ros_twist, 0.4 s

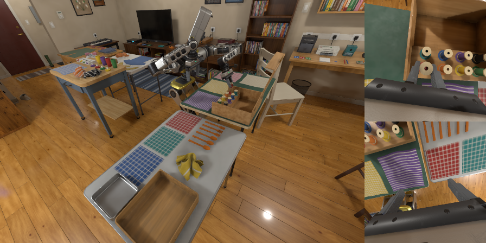R 282 -336 282, 0 0 -100, 6 -100 0, 110. L 454 -41 132, 50 -3 -86, -6 -100 0, 27. Base. Camera 899 -1179 728, -52 57 -63, 78 63 -7

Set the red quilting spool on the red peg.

right_twist: {linear: {x: 0.000, y: 0.000, z: 0.000}, angular: {x: 0.00, y: 0.00, z: 0.00}}
right_gripper: {position: 0.110}
left_twist: {linear: {x: 0.003, y: -0.013, z: -0.029}, angular: {x: 0.00, y: 0.00, z: 0.00}}
left_gripper: {position: 0.017}
cmd_vel: {linear: {x: 0.000, y: 0.000}, angular: {z: 0.000}}
